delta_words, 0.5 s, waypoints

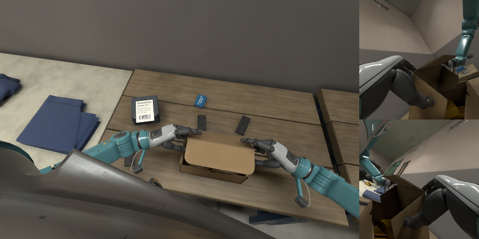R 219 537 224, -78 52 34, -37 -83 43, 51, tips 15 1 124, 15 92 125, 6 44 75. L 38 538 261, 85 52 2, -50 83 -26, 51, tips 15 -2 124, 15 -92 126, 6 -44 74. Base. Head 23 57. Camera 710, 0 84 54, 100 0 0

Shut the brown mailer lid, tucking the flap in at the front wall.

R left 4 down 18 near 13 tipaway 10 tipright 2 close 1t500501501m500500500 L left 2 down 18 near 13 tipaway 10 tipright 2 close 1t500499500i500499500m500500501 B500500500
